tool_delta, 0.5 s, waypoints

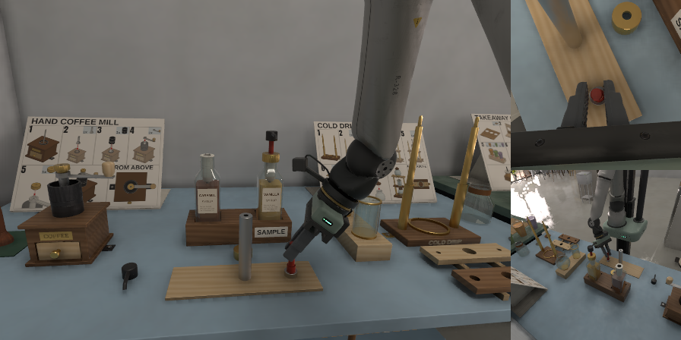R 77 277 476, -52 85 11, 22 0 98, 17. Base. Camera 337, 1 25 97, 100 -3 0

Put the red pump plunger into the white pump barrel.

R516502480499500502483 B500500500
